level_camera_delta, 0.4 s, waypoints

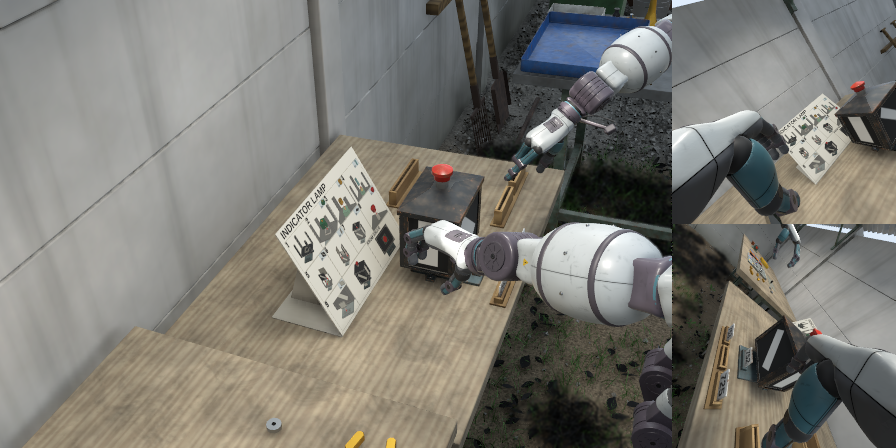R 429 1068 1720, -36 92 14, -78 -22 -59, 72, tips 21 -5 153, 21 120 155, 9 54 93. L 129 937 1165, -27 91 32, 59 42 -69, 62, tips 21 -17 153, 33 -99 155, 9 -100 155. Base. Camera 2029, -4 57 82, 100 6 0

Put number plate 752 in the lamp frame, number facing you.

R532474541494513503500t500500500i500499500m500500500 L500499500500500500500t500501500i500500500m500499500 B500500500
